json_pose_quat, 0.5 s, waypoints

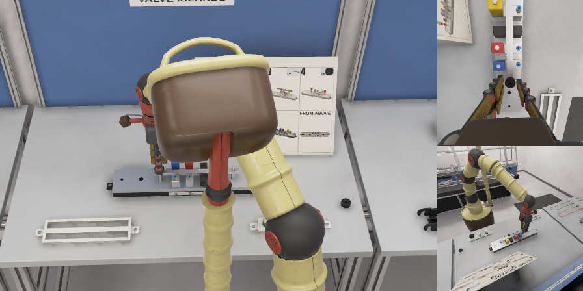R 577 296 100, 0 0 -100, -100 3 0, 31. Base. Camera -616 262 1386, 69 -8 -72, -10 -99 1
{"arm": {"position": [0.577, 0.296, 0.100], "rotation": [0.001, -0.697, 0.717, 0.002], "gripper": 0.031}, "base": [0.000, 0.000, 0.000]}

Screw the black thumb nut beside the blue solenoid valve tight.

{"arm": {"position": [0.577, 0.296, 0.112], "rotation": [0.000, -0.977, 0.214, 0.002]}}
